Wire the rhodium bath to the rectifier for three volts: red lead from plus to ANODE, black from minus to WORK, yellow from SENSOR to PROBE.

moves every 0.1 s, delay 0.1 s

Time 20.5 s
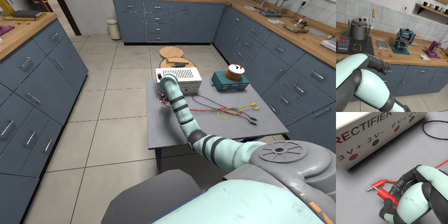C554 R502632367442581508579554529001t515528590i516546592m505538552e542612295 L379511292489548587597488519081t513510603i518411604m503411605e382515195 E477547

R499511510495514505500
R499514513499506502500
R500508509
hold
R502499499500500500500
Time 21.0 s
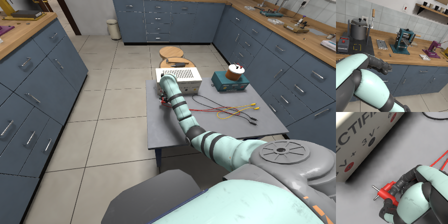C554 R501638372439578514579560511001t515528590i516546592m505538552e540609298 L379511292489548587597488519081t513510603i518411604m503411605e382515195 E477547

hold
hold
hold
R500498508501500500500
R500498516
R500498518501499500500
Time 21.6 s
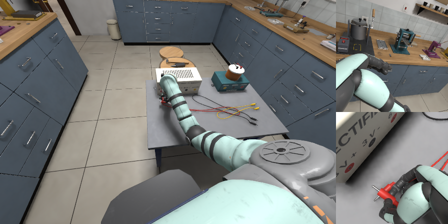C554 R501638374439578515579560511001t515528590i516546592m505538552e541608299 L379511292489548587597488519081t513510603i518411604m503411605e382515195 E477547

R500498518
R499498515
R499498512
R500498509
R500498507500501501500
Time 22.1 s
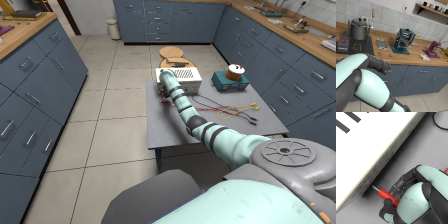C554 R500638383439578514579560512001t515528590i516546592m505538552e541602307 L379511292489548587597488519081t513510603i518411604m503411605e382515195 E477547

R500498506499502500500
R500497507499502500500
R499498508499502500500
R499497509499502500500
R499498509
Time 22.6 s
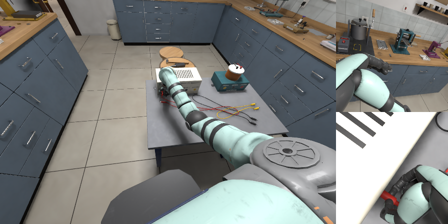C554 R500638387439578515580560509001t514528590i516546592m505538552e539598311 L379511292489548587597488519081t513510603i518411604m503411605e381515196 E477547

R499498510
hold
hold
hold
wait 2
R500498503501499500500
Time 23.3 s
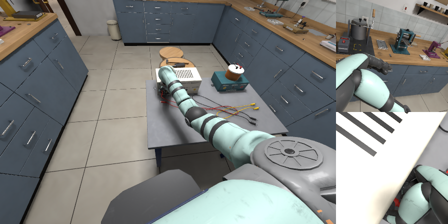C554 R499638390440578515580560508001t511529590i515546592m505538552e538595314 L379511292489548587597488519081t513510603i518411604m503411605e381515197 E477547

R501498501501498500500
R501498499502497501500
R502498497502497501500
hold
hold
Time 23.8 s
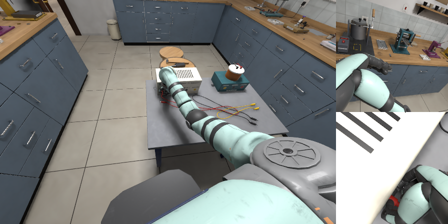C554 R500638388439578515579560512001t513528590i516546592m505538552e540597311 L379511292489549587597488519081t513510603i518411604m503411605e382515196 E477547

hold
Rt502510495i502490494
Rt499500500i500499500
R501498499t500499500i500501500
Rt500498500i500501500
Rt501498499i500502499
Rt500497499i500502499
